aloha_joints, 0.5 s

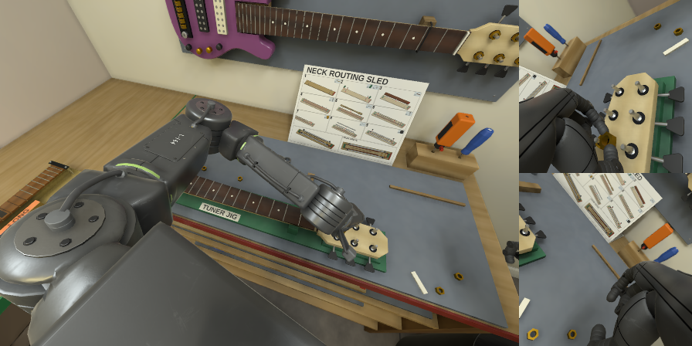R joints 89 85 -99 119 80 -44 8, 462 -321 183, 0 0 -100, 88 48 0, 18, tips 14 18 90, 14 61 91, 5 36 62, -8 34 55, -18 33 50. L joints 74 28 -101 124 32 -72 77, 407 -22 109, 0 0 -100, -87 50 0, 6, tips 15 -25 91, 16 -50 92, 6 -37 54, -9 -35 48, -18 -35 44. Torso joints 854. Base. Head 33 52. Camera 116 38 617, 51 34 -79, 55 -84 0
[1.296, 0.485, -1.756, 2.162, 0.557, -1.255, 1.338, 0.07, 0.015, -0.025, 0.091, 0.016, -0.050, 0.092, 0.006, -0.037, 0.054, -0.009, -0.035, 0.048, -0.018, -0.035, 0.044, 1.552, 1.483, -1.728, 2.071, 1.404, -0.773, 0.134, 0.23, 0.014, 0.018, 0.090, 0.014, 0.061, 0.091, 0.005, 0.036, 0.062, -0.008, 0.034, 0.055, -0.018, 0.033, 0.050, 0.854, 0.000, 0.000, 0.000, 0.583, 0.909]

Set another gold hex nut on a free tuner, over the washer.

[1.277, 0.469, -1.763, 2.145, 0.536, -1.249, 1.344, 0.00, 0.014, -0.027, 0.089, 0.016, -0.045, 0.090, 0.006, -0.037, 0.055, -0.009, -0.035, 0.048, -0.018, -0.035, 0.044, 1.551, 1.483, -1.729, 2.070, 1.405, -0.771, 0.132, 0.23, 0.014, 0.018, 0.090, 0.014, 0.061, 0.091, 0.005, 0.036, 0.062, -0.008, 0.034, 0.055, -0.018, 0.033, 0.049, 0.854, 0.000, 0.000, 0.000, 0.582, 0.909]
